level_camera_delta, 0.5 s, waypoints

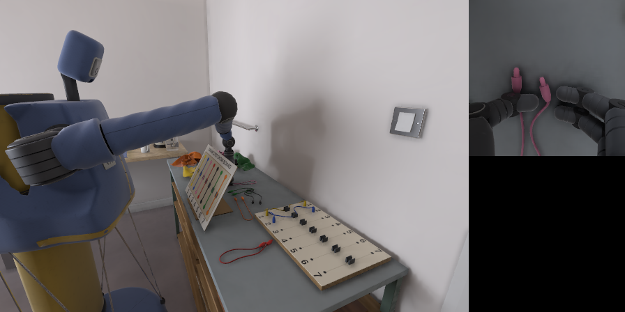R -37 563 1268, 0 100 0, -17 0 99, 23, tips 0 -23 158, 15 22 160, -15 22 160. Base. Camera 566, 0 29 96, 100 1 0

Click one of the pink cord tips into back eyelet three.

R494502498500501500499t500500500i500499500m500499500 B500501500
